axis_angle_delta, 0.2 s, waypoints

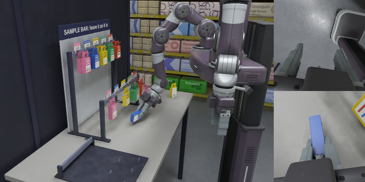R 409 -110 865, 57 37 -73, 72 -66 23, 23. L 135 419 1070, 0 0 -100, 0 -100 0, 66. Base. Camera 416 1184 1480, 1 -94 -35, -100 -1 1

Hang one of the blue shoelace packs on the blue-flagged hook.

right position: -0.4 0.3 0.6; rotation: -0.87 0.23 0.43 17.7; gripper: 2.0
left position: 0.0 0.0 0.0; rotation: 0.76 0.61 -0.24 0.2
base: 0.0 0.0 0.0
